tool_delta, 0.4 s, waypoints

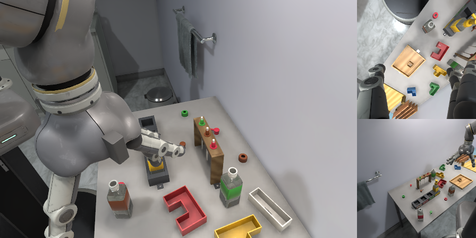R -120 302 199, 0 100 0, 63 0 77, 152, tips 0 -93 176, 30 122 160, 0 90 178, -30 122 160. Base. Camera 578, -4 63 78, 100 7 0

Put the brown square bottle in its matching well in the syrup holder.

R506502503500500503500t500503500i500504497m500497500r500504497 B500500499
